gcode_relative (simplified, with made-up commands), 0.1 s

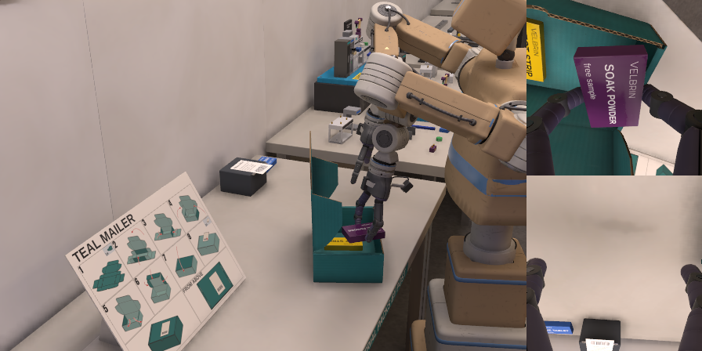R 328 -248 930, 22 -7 -97, 26 97 -2, 126, tips 0 -75 146, 0 74 146. L 320 103 922, 22 10 -97, -37 93 1, 49, tips 0 32 146, 0 -34 146. Base. Camera 353 1469 1662, 14 -91 -40, -99 -14 -3

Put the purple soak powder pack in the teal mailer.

T1 G91 G1 X5.9 Y-23.3 Z0.5 A-0.6 B-0.6 C-1.3 S126.1
T2 G91 G1 X10.1 Y-8.7 Z-12.1 A0.1 B0.1 C-0.7 S34.3
